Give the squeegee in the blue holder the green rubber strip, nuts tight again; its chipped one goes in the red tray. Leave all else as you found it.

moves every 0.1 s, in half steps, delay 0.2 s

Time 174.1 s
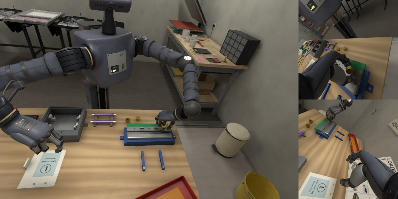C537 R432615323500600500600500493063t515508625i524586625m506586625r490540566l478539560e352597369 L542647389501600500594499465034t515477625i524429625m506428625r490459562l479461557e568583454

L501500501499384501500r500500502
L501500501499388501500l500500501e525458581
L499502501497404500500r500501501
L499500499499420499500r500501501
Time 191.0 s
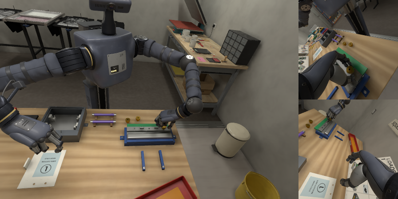C537 R432615323500600500600500493063t515508625i524586625m506586625r490540566l478539560e352596369 L542647389501600501600499494034t515478624i524429625m506429625r490461563l478461556e571583459

L501500501497388500500r500499501l501500502e528462590
L500500500499404501500r500499501
L499500499499420501500r500499501e504438534
L496500499499428499500l500500501e492412509
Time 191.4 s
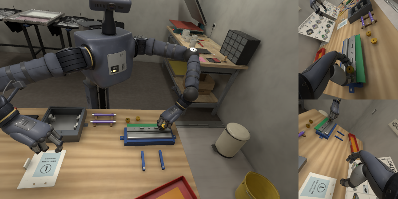C537 R432615323500600500600500493063t515508625i524586625m506586625r490540566l478539560e352597369 L542647389500600501575499566034t515478624i524429625m506429625r490460565l479461558e577576476

L497500500499444499500e484412491
L499500501499462501500
L500502500499472501500
L500502500500474500500e468430467
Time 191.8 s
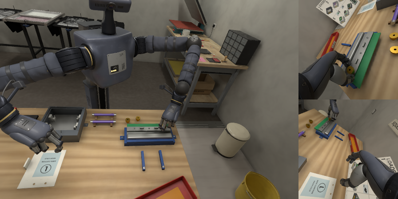C537 R432615323500600500600500493063t515508625i524586625m506586625r490540566l478539560e352597369 L542647389501600500544500590034t515478624i524429625m506429625r490460566l479461559e575563476

L500500500500474500500e461428460
L500500500500474500500
L497502503501474501500
L499502501501474501500
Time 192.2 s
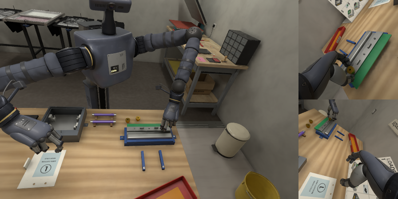C537 R432615323500600500600500493063t515508625i524586625m506586625r490540566l478539560e352597369 L542647389500600500524500597034t515478624i524429625m506429625r490460566l479461559e568547469

L504502501500470500500
L503502500500450500500
L500502500500426500500
L500500497500406500500e508552477
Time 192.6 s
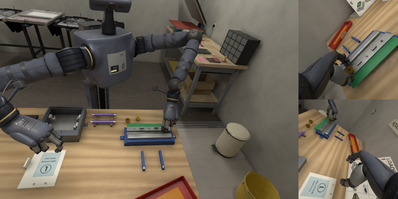C537 R432615323500600500600500493063t515508625i524586625m506586625r490540566l478539560e352597369 L542647389500600501499499600034t515478624i524429625m506429625r490460566l479461559e573557474

L500500497499394499500
L499502499499388499500e477520420
L499502499500386500500
L499502499503386500500e459518409
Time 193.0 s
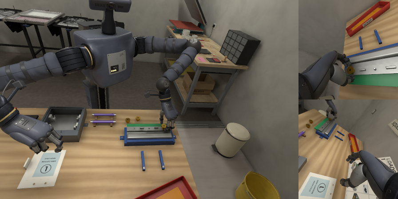C537 R432615323500600500600500493063t515508625i524586625m506586625r490540566l478539560e352596369 L542647389500600500440500580034t515478624i524429625m506429625r490460566l479461559e573564469

L499502501503386500500
L499502501503386500500e452524419
L499502501503384500500e456520433
L499502501503384500500
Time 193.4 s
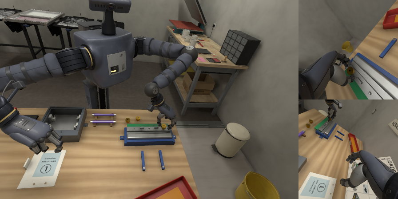C537 R432615323500600500600500493063t515508625i524586625m506586625r490540566l478539560e352597369 L542647389500600499400500499034t515478624i524429625m506429625r490460566l479461559e564571447

L497504500501386501500e459512450
L500504500500408500500t500492500i500507500m500507500e468496464
L500504500499452499500t500488500i500511500m500512500
L499508501t500498500i500501500m500501500
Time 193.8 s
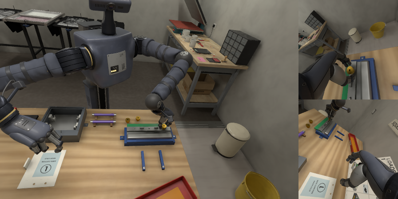C537 R432615323500600500600500493063t515508625i524586625m506586625r490540566l478539560e352597369 L542647389500600500430500428031t515477624i524430625m506430625r490460566l479461559e556573437

Lt500495498i499500499m500501499r500500499l500500499
L501504501500520500500t500490497i499502499m500502498r500500497l500500497
L501502501500560500500i499504499m500504498l501500497e510472515
L501500501500592500500t500490497i500504499m500504498r500500497
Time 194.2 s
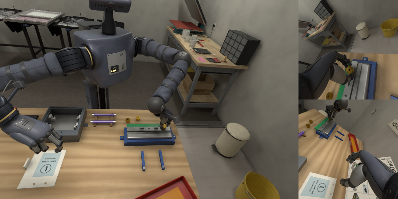C537 R432615323500600500600500493063t515508625i524586625m506586625r490540566l478539560e352597369 L542648389500600500431500427022t516472624i523434625m507435625r490460564l478461558e555573437

L501500501500604500500i500504499m500505499r500500497l501499498
L501500501500606500500l500500498e530460544
L501502501500606500500t500490498r500500497l500500498e540478557
L501502501500606500500l500500498
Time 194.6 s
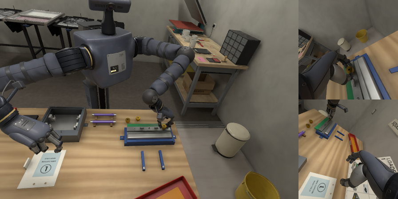C537 R432615323500600500600500493063t515508625i524586625m506586625r490540566l478539560e352597369 L542648389500600500400500491020t516471624i524435625m506435625r491460561l479460555e560566444

L501500501500606500500r500499497l500499498
L501500501499606499500
L500502500499606501500
L500502500499606501500t499490497i499504499r499499499l500499499e528482581
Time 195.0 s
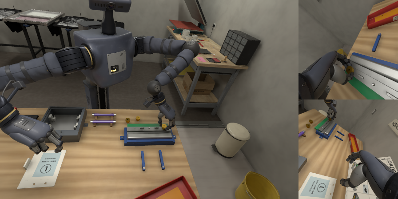C537 R432615323500600500600500493063t515508625i524586625m506586625r490540566l478539560e352596369 L542648389500600500423500563020t517471624i524435625m507435625r491459558l479459552e569563459

L500502500500606500500
L500502500500590500500
L501500499499556501500t498491498r500499499e496472516
L501500499499530501500
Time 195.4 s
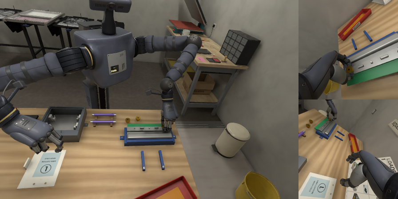C537 R432615323500600500600500493063t515508625i524586625m506586625r490540566l478539560e352597369 L542648389501600501485499599020t516470624i524435625m506435625r490458557l478458552e573558473

L501500499500518500500t498493498i499503499m500504498r500499499l500500499
L501500499500516500500t499494499i499502500m500503499
L500502500500518500500
L500502500500518500500
